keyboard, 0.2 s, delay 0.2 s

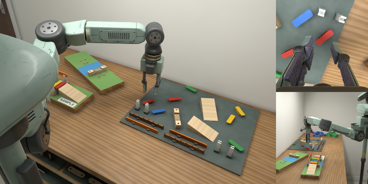R 67 600 834, 0 100 0, -96 0 26, 36. Base. Camera 693, 1 60 80, 100 -2 0

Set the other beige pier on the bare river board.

> d33 f7 s30 q4
